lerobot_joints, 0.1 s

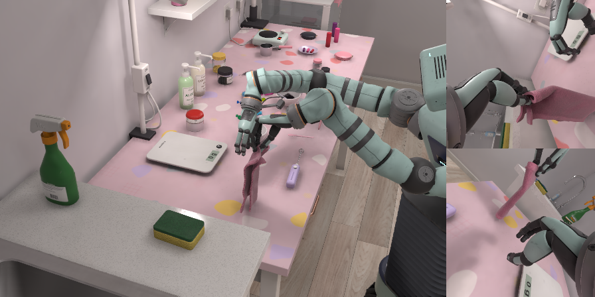R joints 102 77 -48 76 125 -75 2, 735 -279 87, 12 12 -99, 73 66 17, 36, tips 12 15 104, 18 63 105, 3 64 105. L joints 128 8 -26 42 50 -82 20, 778 -130 197, 50 9 -86, -65 70 -31, 0, tips 14 -28 107, 22 -40 105, 5 -39 106. Torso joints 16. Camera 1295 818 917, -34 -76 -56, -92 40 1
{"right_j1.pos": 101.9, "right_j2.pos": 76.8, "right_j3.pos": -48.3, "right_j4.pos": 76.2, "right_j5.pos": 125.1, "right_j6.pos": -75.3, "right_j7.pos": 1.9, "right_grip.pos": 45, "right_thumb_x.pos": 12.2, "right_thumb_y.pos": 14.8, "right_thumb_z.pos": 104.0, "right_index_x.pos": 17.7, "right_index_y.pos": 63.2, "right_index_z.pos": 105.1, "right_middle_x.pos": 3.4, "right_middle_y.pos": 63.5, "right_middle_z.pos": 105.2, "left_j1.pos": 127.6, "left_j2.pos": 8.1, "left_j3.pos": -25.9, "left_j4.pos": 42.4, "left_j5.pos": 50.4, "left_j6.pos": -81.6, "left_j7.pos": 20.3, "left_grip.pos": 0, "left_thumb_x.pos": 14.4, "left_thumb_y.pos": -28.2, "left_thumb_z.pos": 106.7, "left_index_x.pos": 22.3, "left_index_y.pos": -40.2, "left_index_z.pos": 104.9, "left_middle_x.pos": 5.2, "left_middle_y.pos": -39.0, "left_middle_z.pos": 105.9, "t1.pos": 16.2}

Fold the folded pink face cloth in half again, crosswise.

{"right_j1.pos": 101.9, "right_j2.pos": 76.8, "right_j3.pos": -48.3, "right_j4.pos": 76.2, "right_j5.pos": 125.1, "right_j6.pos": -75.3, "right_j7.pos": 1.9, "right_grip.pos": 45, "right_thumb_x.pos": 12.4, "right_thumb_y.pos": 15.6, "right_thumb_z.pos": 104.0, "right_index_x.pos": 17.7, "right_index_y.pos": 62.8, "right_index_z.pos": 105.0, "right_middle_x.pos": 3.4, "right_middle_y.pos": 63.6, "right_middle_z.pos": 105.1, "left_j1.pos": 127.6, "left_j2.pos": 8.1, "left_j3.pos": -25.9, "left_j4.pos": 42.4, "left_j5.pos": 50.4, "left_j6.pos": -81.6, "left_j7.pos": 20.3, "left_grip.pos": 0, "left_thumb_x.pos": 14.8, "left_thumb_y.pos": -54.5, "left_thumb_z.pos": 97.1, "left_index_x.pos": 16.2, "left_index_y.pos": -29.5, "left_index_z.pos": 100.2, "left_middle_x.pos": 4.0, "left_middle_y.pos": -33.1, "left_middle_z.pos": 102.3, "t1.pos": 16.2}
